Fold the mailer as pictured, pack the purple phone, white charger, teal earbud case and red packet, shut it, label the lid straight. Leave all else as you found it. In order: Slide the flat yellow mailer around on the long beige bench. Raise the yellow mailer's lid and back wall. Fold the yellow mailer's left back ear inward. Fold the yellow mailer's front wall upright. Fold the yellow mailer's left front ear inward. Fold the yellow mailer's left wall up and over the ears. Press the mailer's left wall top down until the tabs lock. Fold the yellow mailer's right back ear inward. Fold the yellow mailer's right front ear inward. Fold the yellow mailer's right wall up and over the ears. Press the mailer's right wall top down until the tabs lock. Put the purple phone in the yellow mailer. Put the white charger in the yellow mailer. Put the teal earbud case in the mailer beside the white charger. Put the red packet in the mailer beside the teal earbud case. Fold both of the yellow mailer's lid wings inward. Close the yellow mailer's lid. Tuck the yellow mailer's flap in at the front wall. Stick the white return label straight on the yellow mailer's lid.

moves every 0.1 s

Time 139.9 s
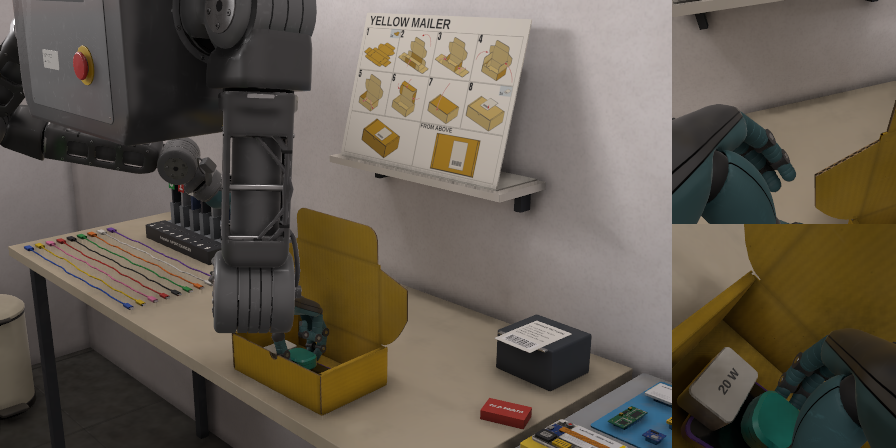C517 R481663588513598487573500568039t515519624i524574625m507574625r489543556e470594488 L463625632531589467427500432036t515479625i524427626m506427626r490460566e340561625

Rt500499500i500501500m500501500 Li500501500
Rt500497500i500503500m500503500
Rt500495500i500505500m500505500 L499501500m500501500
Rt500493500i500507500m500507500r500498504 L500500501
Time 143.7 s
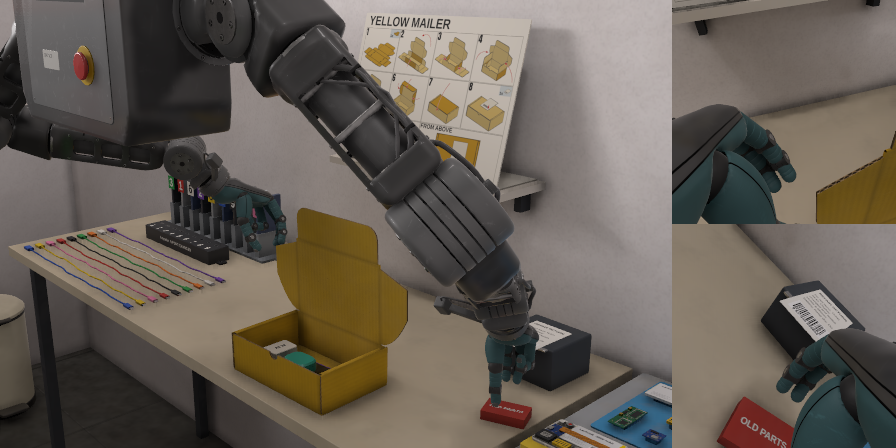C517 R561657547501600500548500588067t515506625i524587626m507588625r490541566e523562452 L464624633531589467427500432036t515479624i524428626m506428626r490460566e341562627

hold
R499500500
R499500500
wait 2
R503512503t500503500i500499500m500499500
R505524506t500508500i500497500m500496500r500500499
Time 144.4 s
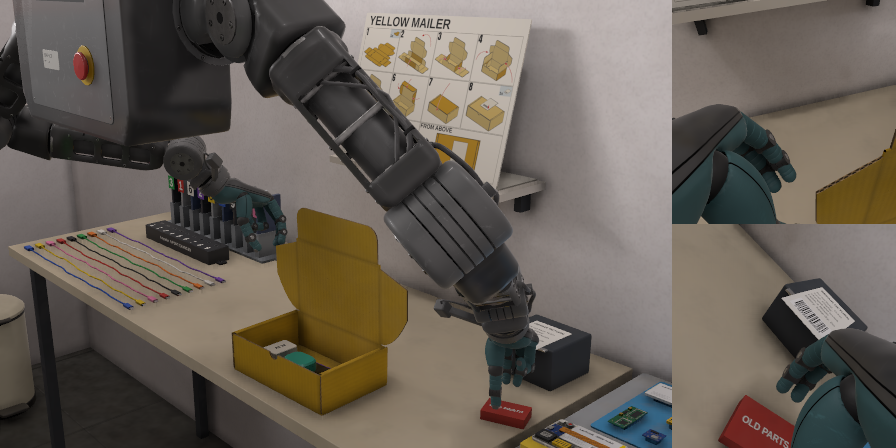C517 R561660548500600499548500588065t515507625i524587626m507587625r490541566e523563453 L464624632531589467427500432036t515479624i524428626m506428626r490460566e341562627

R504529506t500502500i500499500m500499500r501500500
R502524502t500506500i500497500m500496500r500500499
R501515499t500498500i500499500m500499500r500500501
hold
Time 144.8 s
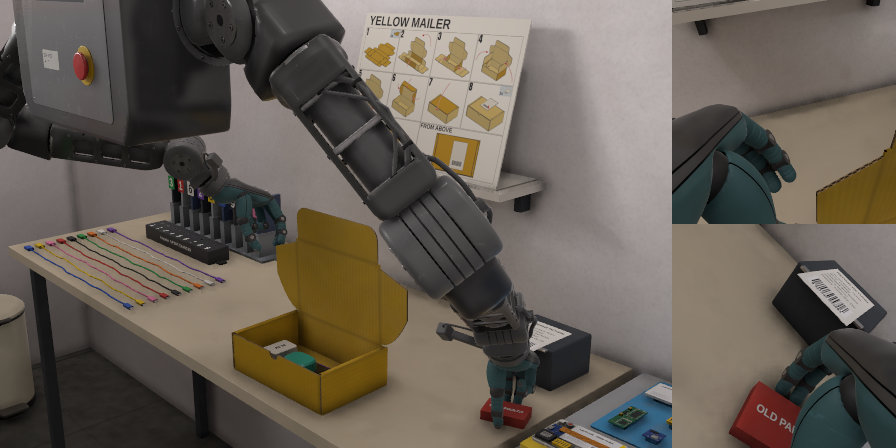C517 R562668549500600499548500588058t515511625i524584626m507584625r490541565e522568458 L464624633531589467427500432036t515479624i524428626m506428626r490460566e341562627

hold
Rt500506500i500494500m500494500
Rt500511500i500488500m500488500
Rt500511500i500488500m500488500
Rt500501500i500499500m500499500
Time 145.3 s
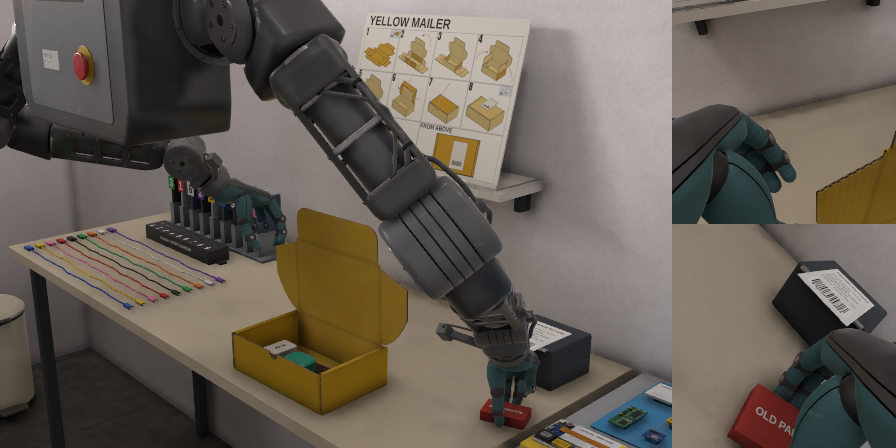C517 R562668549500600499548500588042t515517625i524575626m507575626r490541566e522568459 L464624633531589467427500432036t515479624i524428626m506428626r490460566e341562627

Rt501505499i499500499m500499499r500500499
Rt501510498i499498499m500497498r500500497
R500499500t501510498i499495499m499495498
R500491500t500510498i500493499m499493498r500500497
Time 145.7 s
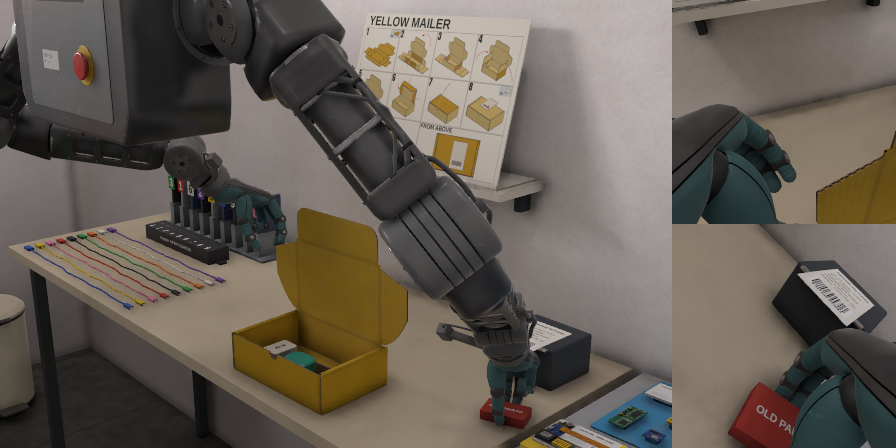C517 R562668549500600499548500588041t515519624i523576625m506575625r490541564e522568458 L464624633531589467427500432036t515479624i524428626m506428626r490460566e341562627

R499481499m500493499r500500497
R497470497
R494464494r500500497
R492460493
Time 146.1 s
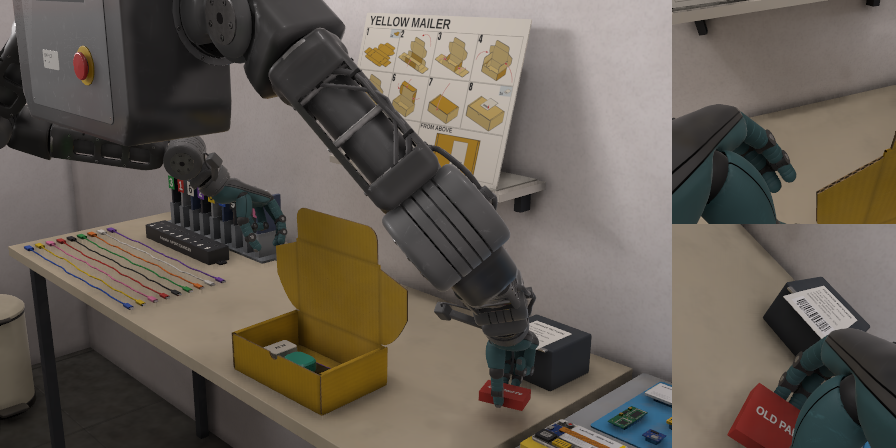C517 R561657548501600500548500588040t515519624i524574625m507574625r490541560e523563453 L464624633531589467427500432036t515479624i524428626m506428626r490460566e341562627

R492462493500500501500t500511499r500501497
R495475495
hold
Rr500501498
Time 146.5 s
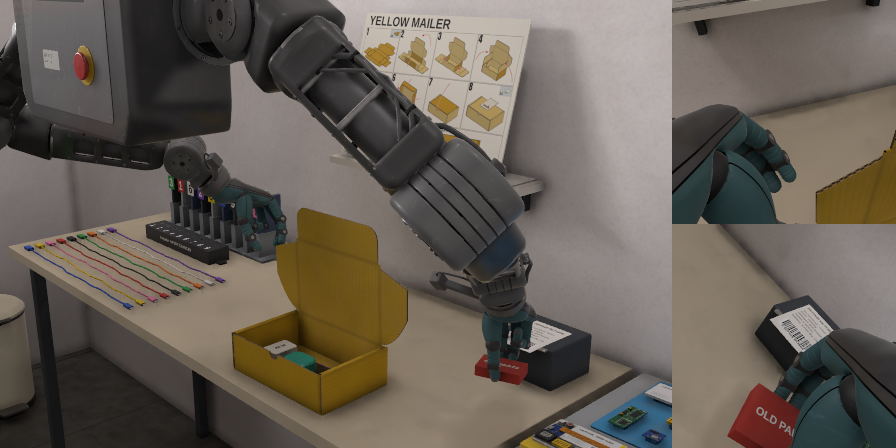C517 R559647545500600500548500588040t515519624i524574625m507574625r490542557e524556447 L464624633531589467427500432036t515479624i524428626m506428626r490460566e341562627

hold
hold
hold
hold
R501500500
